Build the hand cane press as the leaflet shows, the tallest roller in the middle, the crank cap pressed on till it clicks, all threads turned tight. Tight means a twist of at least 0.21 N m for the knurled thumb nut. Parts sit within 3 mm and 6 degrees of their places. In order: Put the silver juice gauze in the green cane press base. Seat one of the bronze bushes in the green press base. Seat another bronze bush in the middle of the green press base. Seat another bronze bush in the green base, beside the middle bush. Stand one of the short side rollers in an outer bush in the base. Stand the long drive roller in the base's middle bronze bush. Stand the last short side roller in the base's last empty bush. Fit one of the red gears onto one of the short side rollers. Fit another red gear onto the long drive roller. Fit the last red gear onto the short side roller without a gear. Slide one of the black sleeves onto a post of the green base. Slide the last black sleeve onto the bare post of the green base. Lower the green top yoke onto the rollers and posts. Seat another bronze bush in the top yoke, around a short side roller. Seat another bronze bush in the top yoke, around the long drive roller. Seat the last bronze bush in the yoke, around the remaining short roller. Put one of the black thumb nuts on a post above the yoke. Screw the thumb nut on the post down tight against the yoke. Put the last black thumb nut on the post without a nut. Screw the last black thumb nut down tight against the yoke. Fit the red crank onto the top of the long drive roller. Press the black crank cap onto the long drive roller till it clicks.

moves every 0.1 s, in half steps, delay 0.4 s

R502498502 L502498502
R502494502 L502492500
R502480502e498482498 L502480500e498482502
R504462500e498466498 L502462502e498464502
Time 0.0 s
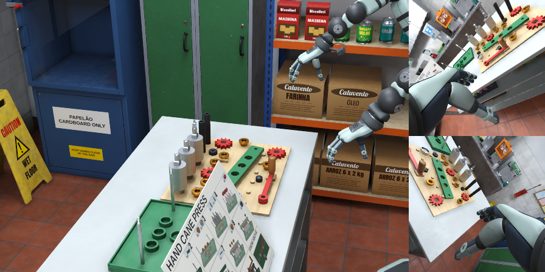C528 R581693720500600500400500501081t513490603i518589604m503590605r489590602e661626759 L593706605500600500600500501080t513510603i518411604m503411605r489410602e669644566

R504450500e498456498 L504450502e498454502
R504450502e498456498 L504448502e498454502
R502452502e498456498 L502450500e498454502
R502458500e496458498 L502458500e496458502
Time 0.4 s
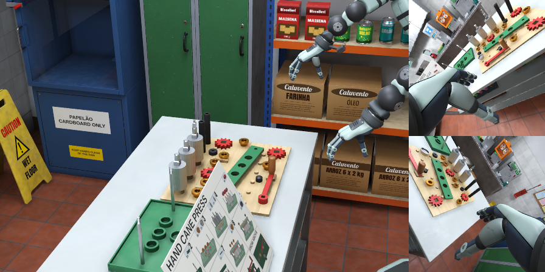C528 R581690720500600500400500501081t513490603i518589604m503590605r489590602e661625758 L592703605500600500600500501080t513510603i518411604m503411605r489410602e670642566

R502470500e492464500 L502470502e494462500
R502486500e492480502
hold
hold
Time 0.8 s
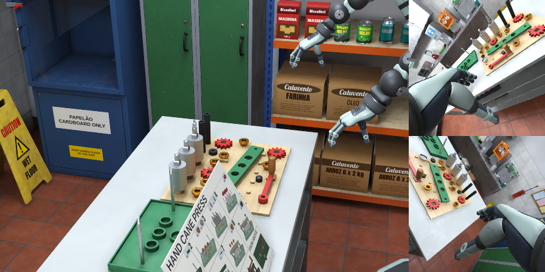C528 R581680720500600500400500501081t513490603i518589604m503590605r489590602e661615758 L593692605500600500600500501080t513510603i518411604m503411605r489410602e670633566

hold
hold
hold
Rr500498500
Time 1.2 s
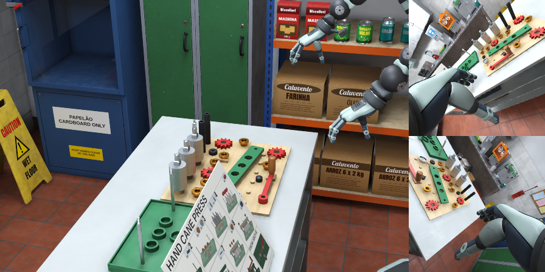C528 R581677720500600500400500501081t513490603i518589604m503590605r489590602e660610759 L592690605501600500600499501080t513510603i518411604m503411605r489410602e669628566

Ri501500500m501500500r500479500
Ri502500500r501453487
Rm502500500r502449465
Rr502465454
Rr501489467
Rr501498485
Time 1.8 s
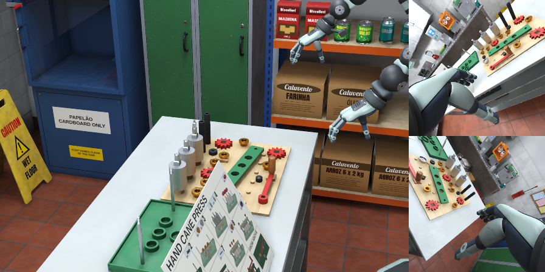C528 R581677720500600500400500501081t513490603i518589604m503590605r489585603e661610759 L593690605500600500600500501080t513510603i518411604m503411605r489410602e669628566

Rr500500495
hold
B500495504
B499487511
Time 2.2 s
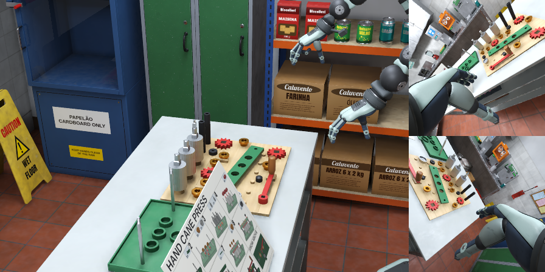C528 R581677720500600500400500501081t513490603i520589604m505590605r491534560e660610759 L592690605500600500600500501080t513510603i518411604m503411605r489410602e669628566

B499478520
B499470527
B499461533
B499454539
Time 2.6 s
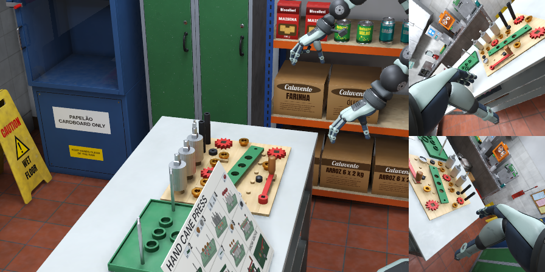C528 R581677719500600500400500500081t513489603i520589604m505590605r491534556e660610759 L593690605500600500600500501080t513510603i518411604m503411605r489410602e670628566

B499448545
B500443551
B500438555
B500434558
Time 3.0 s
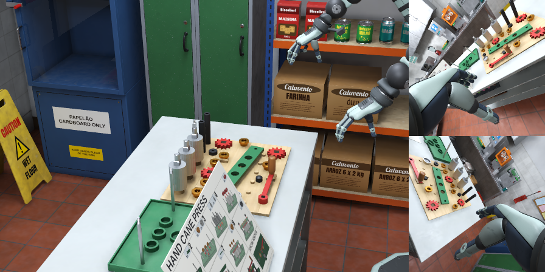C528 R579677722500600500400500493081t513489603i520589604m505590605r491534555e655610767 L599690609500600500600500509080t513510603i518411604m503411605r489410602e678627576

B500432559
B500431560
B500430561
B500431561
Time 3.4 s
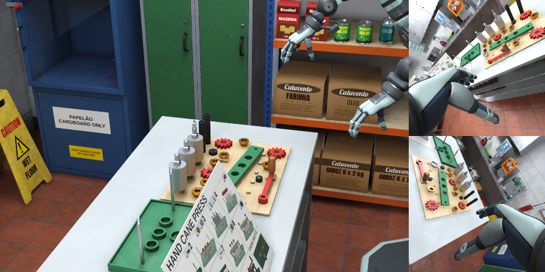C528 R573677725500600500402500478081t513489603i520589604m505590605r491534555e641610781 L609690616500600500597500523080t513510603i518411604m503411605r489410602e693628595

B500433559
B499437555
B499441551
B499446547
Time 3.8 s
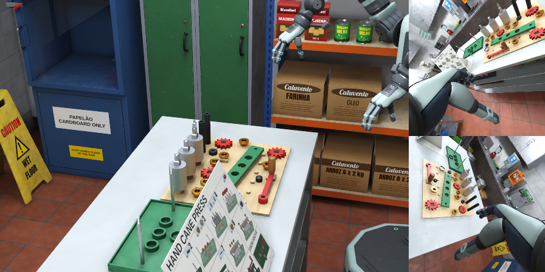C528 R565677729500600500408500461081t513489603i520589604m505590605r491534555e622610796 L621690628500600500592500540080t513510603i518411604m503411605r489410602e707628622

R503498500 B500452542
B499460536
B499467529
L505500497 B499475522
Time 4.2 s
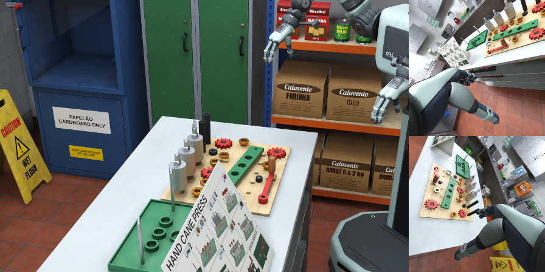C528 R558677731500600500415500447081t513489603i520589604m505590605r491534555e603610806 L629690641501600500584500555080t513510603i518411604m503411605r489410602e715628649

B500484514
B500493507
B499496503
B498494504
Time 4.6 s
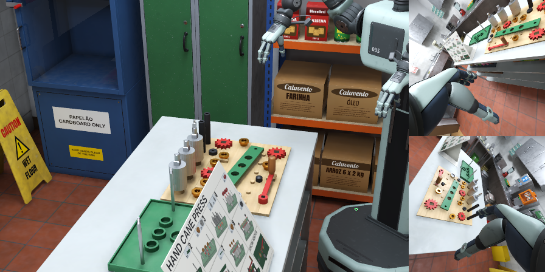C528 R552677731500600500422500438081t513489603i520589604m505590605r491534555e590610811 L633690650501600500577499564080t513510603i518411604m503411605r489410602e718628667

B498490509
B497485513
B496479517
B495474521
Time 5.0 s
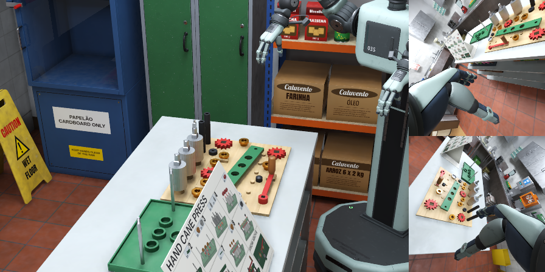C528 R551677731500600500424500435081t513489603i520589604m505590605r491534555e586610812 L634690651501600500575499566080t513510603i518411604m503411605r489410602e718628672

B495469525
B494465528
B493461532
B492457536
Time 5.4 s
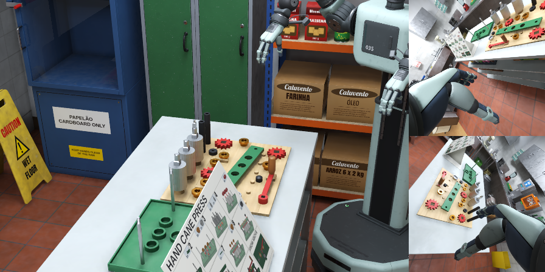C528 R551677731500600501426500433081t513489603i520589604m505590605r491534555e582610814 L636690655500600500573500568080t513510603i518411604m503411605r489410602e719628679

B492453539
B492449542
B491445545
B491442548
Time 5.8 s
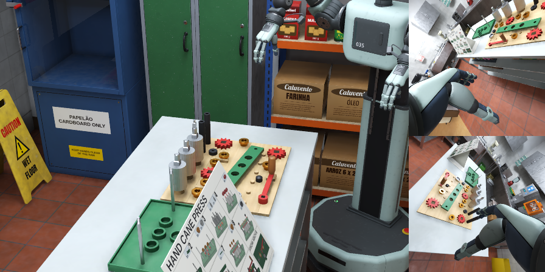C528 R547677733500600501432500427081t513489603i520589604m505590605r491534555e572610818 L639690664500600500567499574080t513510603i518411604m503411605r489410602e720628695

B490439550
B490436552
B490434554
B490432556
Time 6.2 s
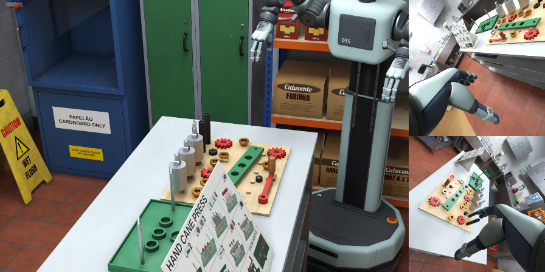C528 R543677736500600500441500419081t513489603i520589604m505590605r491534555e557610823 L643690679500600500557500582080t513510603i518411604m503411605r489410602e719628719

B489430558
B489428559
B489427559
B489426560
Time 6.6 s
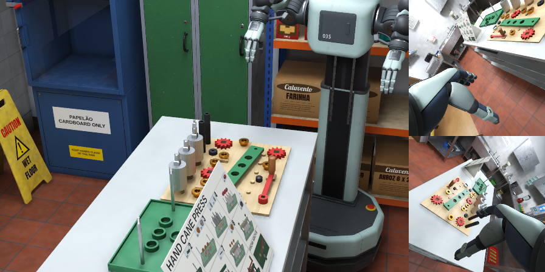C528 R537677738500600500455500411081t513489603i520589604m505590605r491534555e538610826 L645690697500600500544500590080t513510603i518411604m503411605r489410602e714628748

B489426561
B489426561
B489426561
B489426561
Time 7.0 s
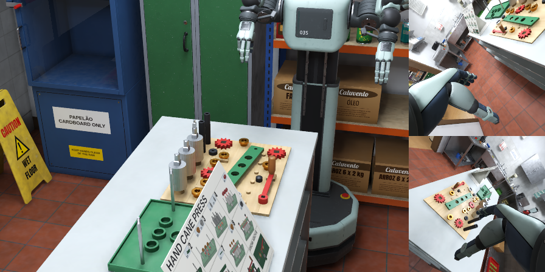C528 R530677739500600500471500404081t513489603i520589604m505590605r491534555e515610826 L643690717500600500528500596080t513510603i518411604m503411605r489410602e703628780

B490427560
B490428559
B489430557
B489432556
